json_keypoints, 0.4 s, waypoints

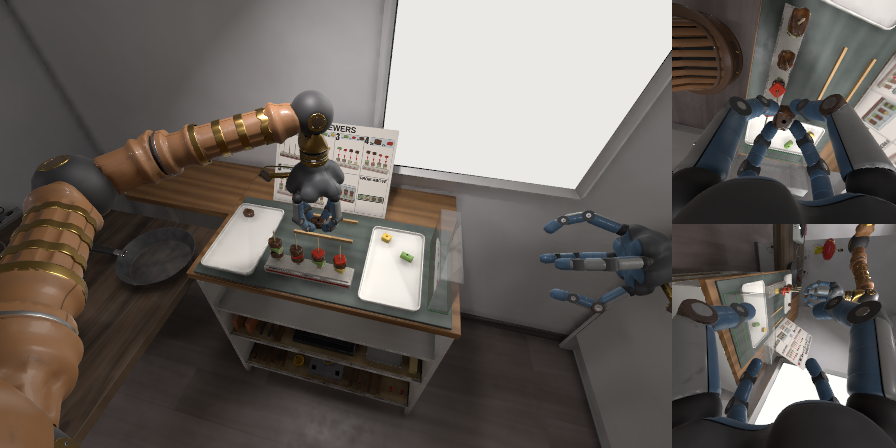R 562 -392 260, 12 94 -33, 73 14 67, 112, tips 0 -66 179, 66 0 179, 0 66 178, -66 0 178. L 665 122 217, 1 1 -100, 57 82 1, 32, tips 0 25 179, 22 0 179, 0 -27 179, -24 0 179. Base. Head 7 45. Camera 118 7 758, 70 9 -71, 12 -99 0
{"right": {"points": [547.3, -504.9, 299.3, 513.4, -401.7, 216.0, 609.7, -383.2, 304.1], "thumb": [0.0, -65.5, 178.6], "index": [65.8, 0.0, 178.7], "middle": [0.0, 65.8, 178.4], "ring": [-65.8, 0.0, 178.4]}, "left": {"points": [663.7, 121.1, 336.5, 679.5, 143.7, 216.9, 649.8, 100.5, 216.3], "thumb": [0.0, 25.2, 179.5], "index": [22.5, -0.4, 178.8], "middle": [-0.1, -26.8, 179.3], "ring": [-24.0, 0.3, 178.9]}, "base": [0.0, 0.0, 0.000], "head": [0.121, 0.779]}

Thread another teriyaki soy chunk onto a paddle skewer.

{"right": {"points": [547.2, -504.7, 299.3, 513.2, -401.5, 215.9, 609.8, -383.0, 304.2], "thumb": [0.0, -65.2, 178.6], "index": [66.1, 0.0, 178.4], "middle": [0.0, 66.1, 178.4], "ring": [-66.1, 0.0, 178.4]}, "left": {"points": [635.0, 61.2, 345.6, 646.2, 77.1, 225.7, 624.9, 46.0, 225.5], "thumb": [0.0, 15.1, 175.1], "index": [11.5, 1.4, 172.9], "middle": [-0.8, -11.5, 172.0], "ring": [-11.9, -1.5, 172.9]}}
